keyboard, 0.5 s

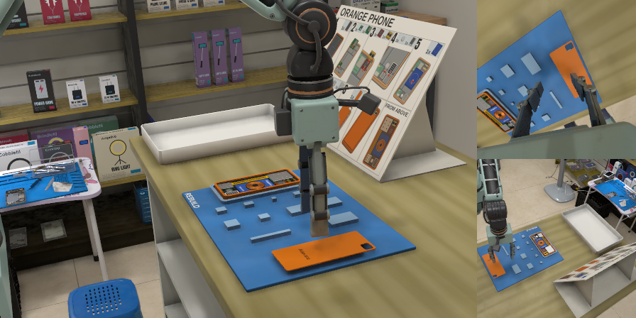R 86 413 823, 0 100 0, 8 0 -100, 69. Camera 467, -2 36 93, 100 7 0

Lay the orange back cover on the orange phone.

> d6 f10 s41 q13
